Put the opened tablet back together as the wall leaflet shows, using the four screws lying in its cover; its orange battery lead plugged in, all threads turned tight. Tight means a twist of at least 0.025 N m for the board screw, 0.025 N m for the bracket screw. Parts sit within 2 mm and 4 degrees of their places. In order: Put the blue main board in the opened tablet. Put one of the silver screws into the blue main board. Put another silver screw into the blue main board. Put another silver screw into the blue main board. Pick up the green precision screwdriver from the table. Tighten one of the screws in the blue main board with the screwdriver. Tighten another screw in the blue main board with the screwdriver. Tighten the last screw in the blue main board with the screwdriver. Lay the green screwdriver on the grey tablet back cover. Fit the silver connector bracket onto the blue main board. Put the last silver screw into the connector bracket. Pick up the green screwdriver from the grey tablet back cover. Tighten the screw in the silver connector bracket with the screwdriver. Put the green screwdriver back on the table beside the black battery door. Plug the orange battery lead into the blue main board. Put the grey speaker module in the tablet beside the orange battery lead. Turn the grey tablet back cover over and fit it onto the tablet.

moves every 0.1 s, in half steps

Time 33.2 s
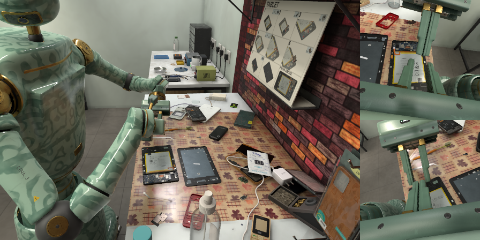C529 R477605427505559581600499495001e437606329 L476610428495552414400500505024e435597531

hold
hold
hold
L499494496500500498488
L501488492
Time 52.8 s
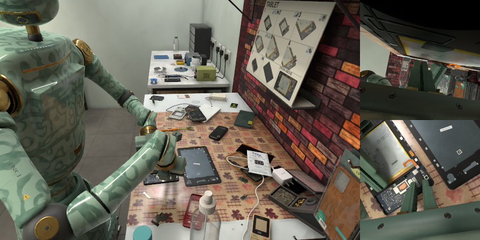C529 R495633396511589545598499478011e439598321 L479632400518544412598500520002e434613511

L502508489
L501506496
hold
L500504500
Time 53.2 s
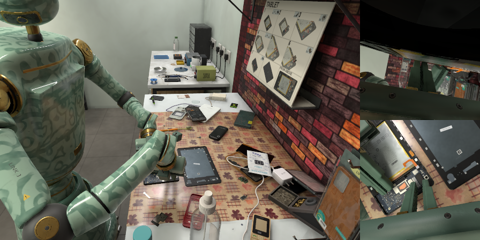C529 R495633396511589545598499478012e439598321 L479633398518544412598500520002e434614510

hold
hold
L502500500
L502498500
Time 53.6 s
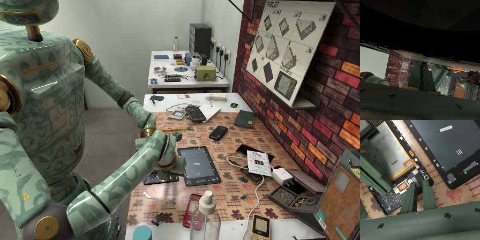C529 R495633396511589545598499478012e439598321 L479633398518544412598500520002e434614510

L502498498
L501498496
hold
L502500498
hold
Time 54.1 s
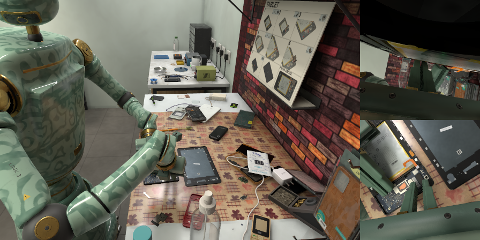C529 R495633396511589545598499478012e439598321 L479633397518544412598500520002e435614509

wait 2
L500502500
hold
L500504500
hold
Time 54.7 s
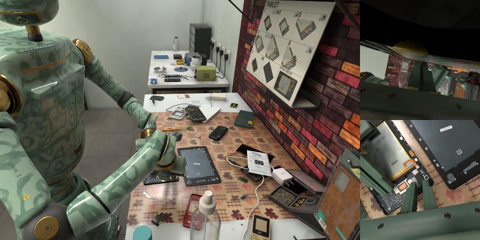C529 R495633396511589545598499478012e439598321 L479633397518544412598500520002e434614509

hold
hold
L500500500500500500510
L500500500500500500506
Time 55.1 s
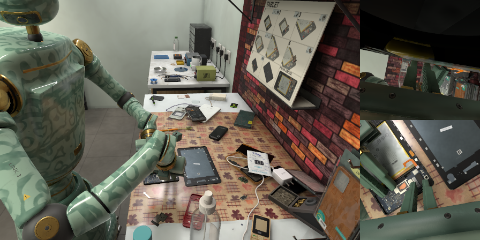C529 R495633396511589545598499478012e439598321 L479633397518544412598500520012e434614509

hold
hold
R498508498 L500498500
R498500498 L500496502
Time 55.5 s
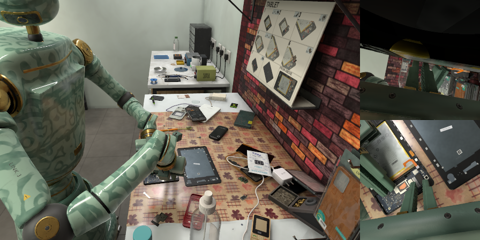C529 R495633396511589545598499478012e439598321 L479633398518544412598500520007e434614509

R498496498 L500494502
R498496500
hold
hold
hold
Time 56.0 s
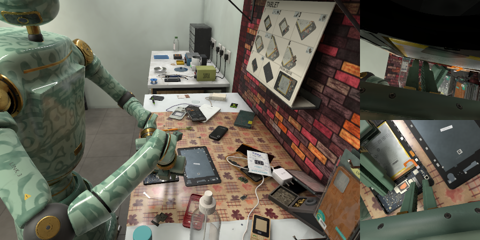C529 R495633396510589544598500478011e439598321 L479632398518544412598500520007e434614510

hold
hold
L498502500
hold
L498500500
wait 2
R506480501495512505512 L496488515
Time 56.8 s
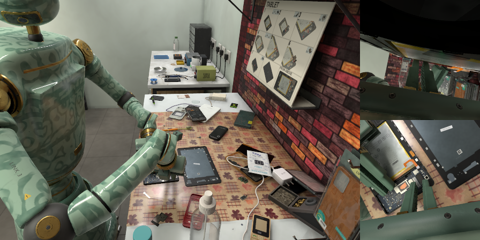C529 R495633396510589544598500478011e439598321 L479633398518544412598500520007e434614510

R515464504487526510500 L494470527500502498500
R521464507482534513500 L501446530501510482500
R521476507480538515500 L512430526502520463500
R523484504479542518500 L523442529504534439500
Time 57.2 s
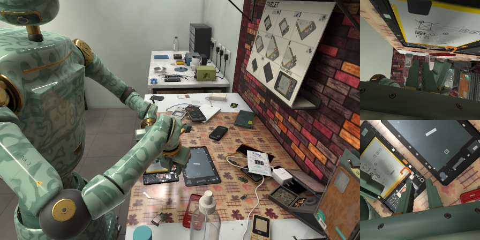C529 R499626397510594532590505457023e448590325 L480623404518542411598487514007e437609516

R521490505477546518500 L528470536507546420500
R523492506477546518500 L533486541508550410500
R525492506477546518500 L536490545507550408500
R523496506477546520500 L535492543507550408500
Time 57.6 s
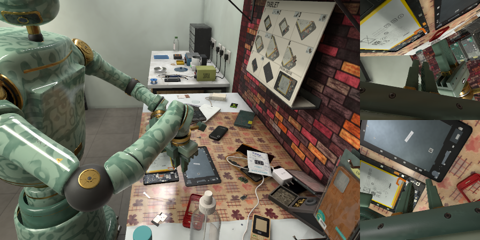C529 R504625398504599513570507429023e457581334 L487619412512537408571432482007e441600523

R521498505477546518500 L538492545509552405500
R519504505480540515500 L538492545509552405500
R517510503484534513500 L540492544507552406500
R513520504487526510500 L542494546507552408500
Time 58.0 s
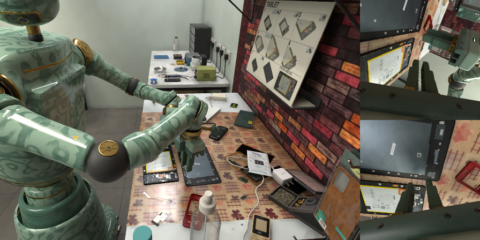C529 R508626399493600499546503411023e463575345 L495617421503537407503407463007e441601523

R511524502491520508500 L544494546509552407500
R504528501495510505500 L546492545509550405500
R500528500 L546492545509550405500
R498518500 L546490545509550407500
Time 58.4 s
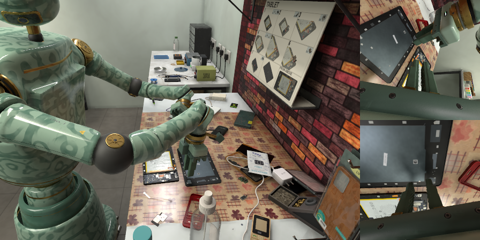C529 R509632400488599495537500407023e464576351 L505616431496542409432432471007e446600519

R500504500 L545490541508546414500
L529494526505530446500
L510498509503512479500
hold
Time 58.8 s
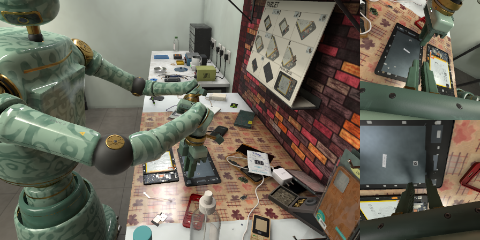C529 R510632400488599496537500407023e464576351 L511615437494547412406467488007e449598516

hold
R498506500500500500488
R496514503
R496514503
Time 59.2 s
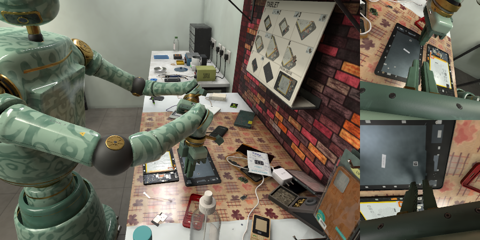C529 R509634400488599496538500407011e463577352 L511615437494547412407467488007e449598516

R498508500
R500504500
R500502500
hold
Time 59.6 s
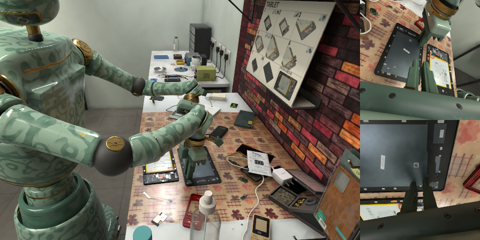C529 R509635400488599496537500407011e463578352 L511615437494547412407467488007e449598516

hold
R500500500500500498497
hold
R498500498500500500497
hold
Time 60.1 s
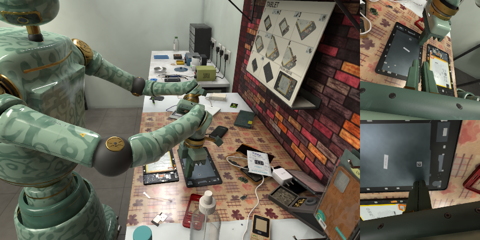C529 R509635400489599496537500407000e463578352 L511615437494547412407466488007e449598516

hold
hold
hold
hold
R501462508507492495500 L504494489502506488517
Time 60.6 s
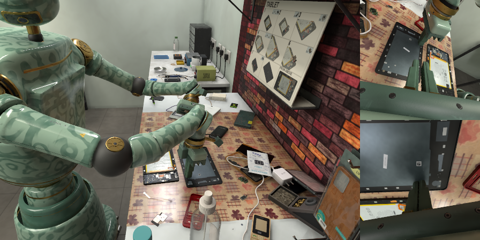C529 R509635400489599496537500407001e463578352 L511615437494547412407466488007e449598516

R505426517516482489500 L511490480502512475500
R508426523529466479500 L512488474503516469500
R509448529540454473500e479530449 L512490474503516469500
R509460533545450468500 L510490474502514475500
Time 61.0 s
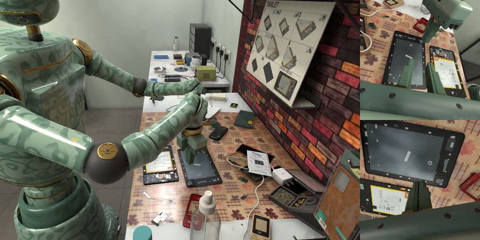C529 R511622405502599514558510419001e462577343 L514613432495550413401486498024e452597511

R510462535547448468500 L506492475501510482500
R510460537547448468500 L504492477502506486500
R510462537547448468500 L502494477502506489500
R512462535547448468500 L500496478501504492500
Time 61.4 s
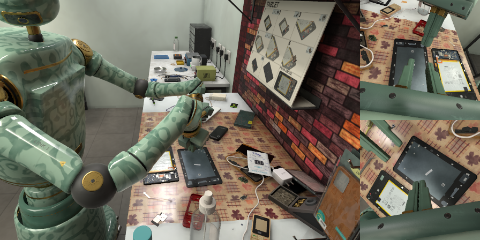C529 R513614412512586549586516452001e456587337 L515612427495551414400497504024e455597507

R512462535547448466500 L501498480499502494500
R510462535547448466500 L499498482499502496500
R507466533544452469500 L500496486
R506478521527470479500 L500498488
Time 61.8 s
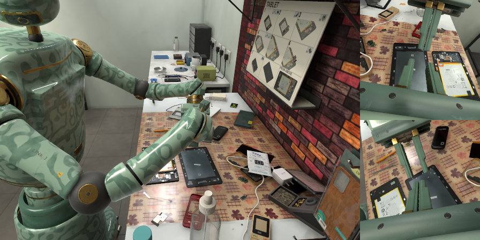C529 R515606419506563578599503490001e453594340 L515611423496551414400500505024e456597505

L498498488
L497498492
R498500500500500500500
R498500500
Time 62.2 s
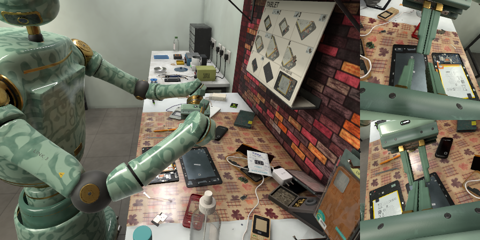C529 R516605420505559581600500495001e453594341 L515611421496551414400500505024e456597504

hold
L500498500500500500488
L499492496
L501488492
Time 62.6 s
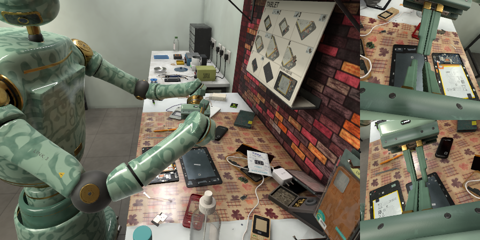C529 R516605420504559581600500495001e453594341 L515611421495551414400500505012e456597504

L500490490
L498494490
L498498490
L499498492
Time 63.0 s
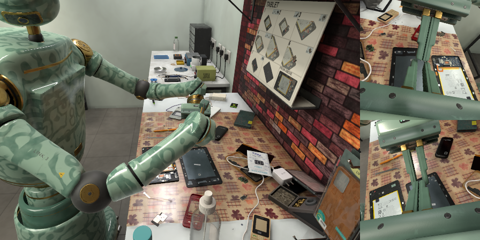C529 R516605420504559581600500495001e453594341 L515610419495551414400500505012e457597502

hold
hold
hold
L498498500
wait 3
L498498502
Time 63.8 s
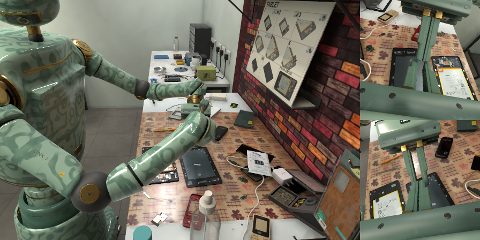C529 R516605420504559581600500495001e453594341 L515610419496551414400500505012e457597502

hold
hold
L498498498
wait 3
L500500500
hold
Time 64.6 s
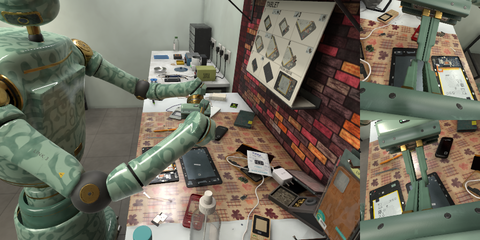C529 R516605420504559581600500495001e453594341 L515610419495551414400500505012e457597502

hold
L498498498
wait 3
L500498500500500500494
hold
hold
L498500498
hold
hold
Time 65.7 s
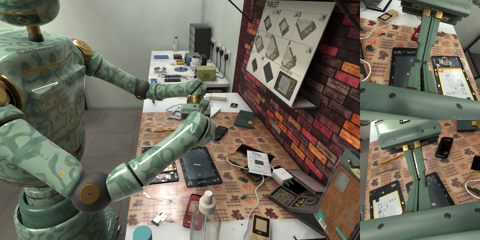C529 R516605420505559581600500495001e453594341 L515610419496551414400500505003e457597502

hold
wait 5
L498496498
hold
hold
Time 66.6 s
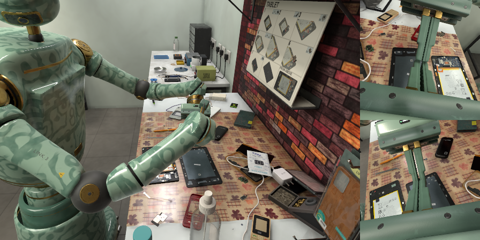C529 R516605420504559581600500495001e453594341 L515609419496551414400500505003e457597502

hold
L500498500500500500497
hold
hold
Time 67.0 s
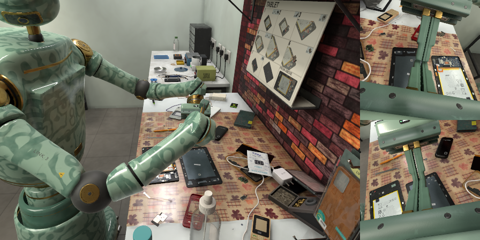C529 R516605420504559581600500495001e453594341 L515610419495552414400500505002e457597502

L498498498500500500506
hold
hold
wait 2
R498500500500500500511
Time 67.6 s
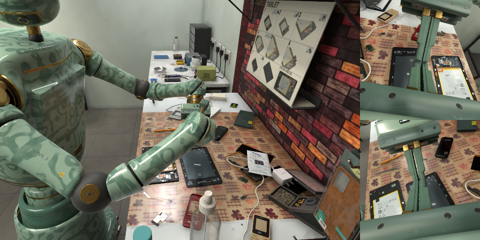C529 R516605420504559581600500495001e453594341 L515610419496552415400500505002e457596502

hold
hold
R500500502
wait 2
R483506472490504502500 L485508505497484531500
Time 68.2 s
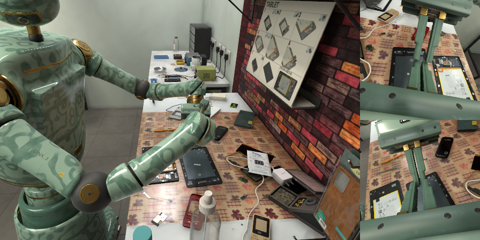C529 R515605419504559580600500495011e453594341 L515609419496551414400498504002e457596502

R467516445480508503500 L469520507496466561500
R453528433472510503500 L457522499497454582500
R447540438468510503500 L455514485497450592500
R445548438466512505500e469502446 L454510477495448596500
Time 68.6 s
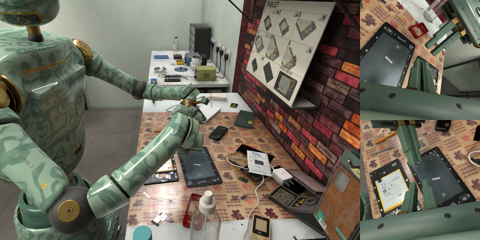C529 R506612406509575566599500487011e447595329 L506613417495547412424441473002e453599508

R445550438464512506500e470500452 L456508477495448596500
R445550438464512506500 L458508476495448596500
R449554446466510505500 L460508476496448598500e481510517
R467566473478506504500 L462508476495448596500
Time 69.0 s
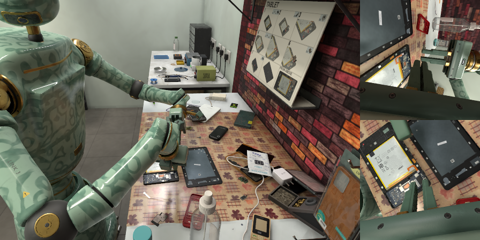C529 R495623395510588546598500479011e441594320 L498615412498542409493409459002e449601513

R488574500 L464506476495446596500
R497556509 L464506476496446598500
R499528504 L466506477495448596500
R500510500 L468506477495448594500
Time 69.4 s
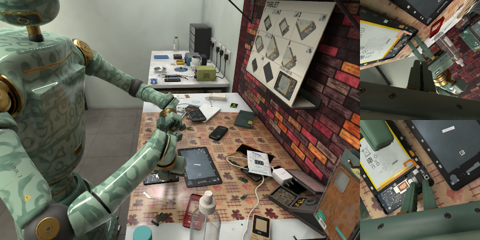C529 R495633396510589545598500478011e439599321 L490617407504540408566430472002e447600516

R498508500 L468510479496446598500
L472512478496446598500
L476518480497450592500e497508492
L483536481497464567500
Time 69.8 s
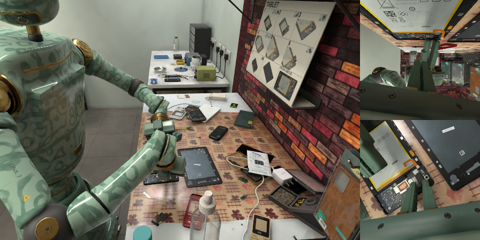C529 R495633396511589545598499478011e438599321 L485620403509543410599488505002e447600517

L489552482498480539500
L496554487501490516500
L500542490501496504500
L499524496
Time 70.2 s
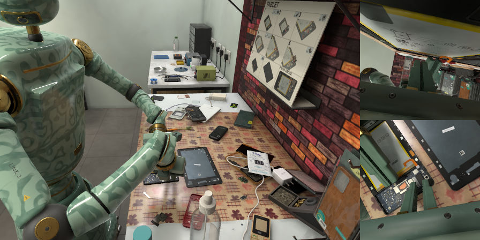C529 R495633396511589545598499478011e438599321 L484630400510543411599500511002e444605513

L500510500
hold
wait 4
L502498500
hold
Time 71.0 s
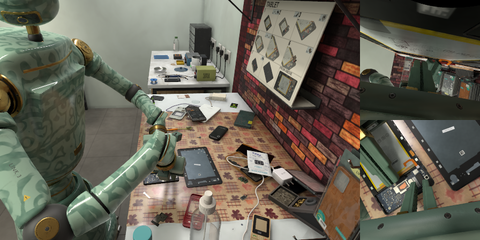C529 R495633396511589545598499478011e438599321 L484631400510544411599500511002e444605513

hold
hold
L502504475
L503508455
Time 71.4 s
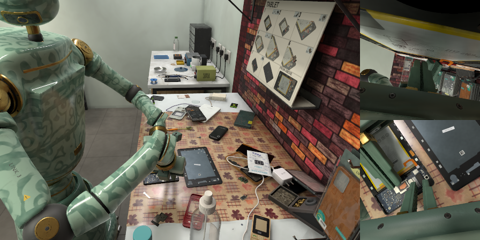C529 R495633396511589545598499478012e438599321 L484631397510543410599500511002e444606511

L503508455
L504508473
L502506489
L500504498
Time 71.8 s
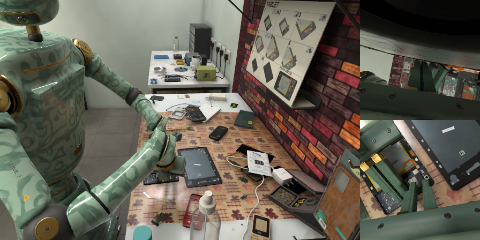C529 R495633396511589545598499478011e438599321 L485633392510544411599500511002e446607505

L500504500
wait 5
L500502500
hold
hold
hold
L500500498
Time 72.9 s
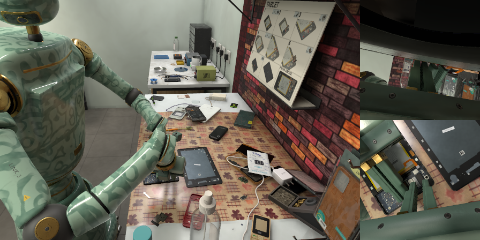C529 R495633396511589545598499478011e438599321 L485633392510543410599500511002e445608505

L499500496
L499500494
hold
hold
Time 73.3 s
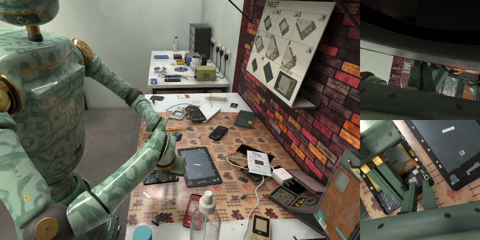C529 R495633396511589545598499478011e438599321 L484633391510543411599500511002e446608505

hold
L502500500
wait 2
L500502500
hold
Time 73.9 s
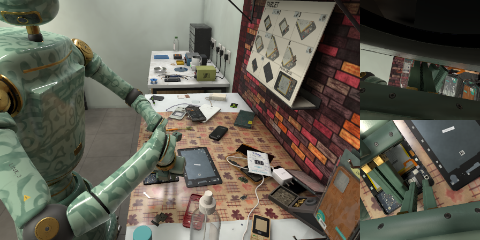C529 R495633396511589545598499478011e438599321 L485633391510544411599500511002e446608504

L500502500
hold
hold
L500500500500500500510
L500500500500500500506
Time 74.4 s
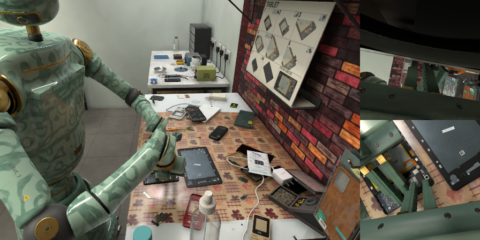C529 R495633396511589545598499478011e438599321 L485633391510543410599500511012e446608504

hold
hold
R498504500
R498496500 L500496502
R498492500
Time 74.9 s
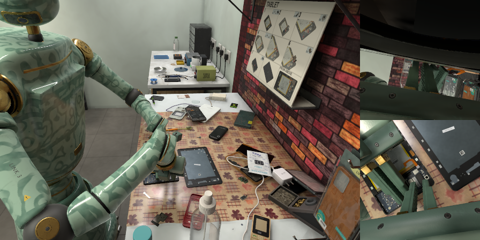C529 R495633396510589544598500478011e438599321 L485633391510543410599500511007e446608505

hold
R500494500 L498498500
hold
hold
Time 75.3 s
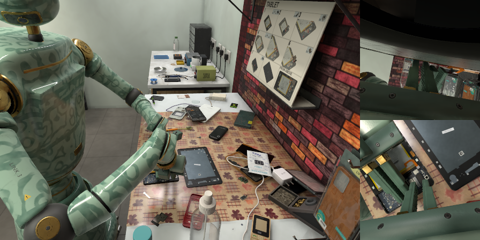C529 R495632396510589545598500478011e439598321 L485633391510543410599500511007e446608505

hold
hold
L498498500
hold
R498500500
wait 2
R514476502493482495512 L496486515
R529458503489462492500 L496470527500502498500
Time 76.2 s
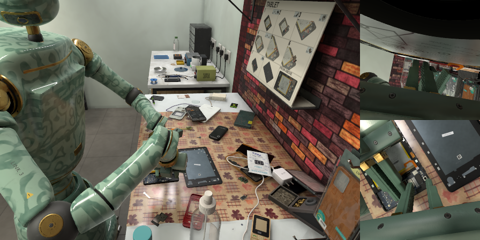C529 R497629396509590543599497487023e440597322 L484631393510543410599500511007e445607506

R541462503484446488500 L503444532501510484500
R545480503481440485500 L511430529502520463500
R549490502481434483500 L520444533502534439500
R549494504481432483500 L523470543503544420500
